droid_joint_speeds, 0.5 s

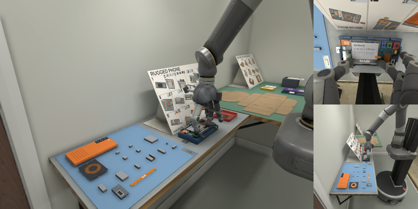R joints -57 19 -59 134 15 45 60, 429 17 853, 0 0 -100, -7 -100 0, 69, tips 0 -47 176, 30 100 173, 0 45 178, -30 104 172. Torso joints 671. Base. Camera 131 664 1183, 61 -72 -33, -76 -65 -1

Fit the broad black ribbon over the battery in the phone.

[0.00, 0.04, -0.01, 0.00, 0.07, -0.01, -0.06, 0.65, 0.000, 0.000, 0.000, 0.000, 0.000, 0.000, 0.000, 0.000, 0.000, 0.000, 0.000, 0.000, -0.001, 0.000, 0.000, 0.000]
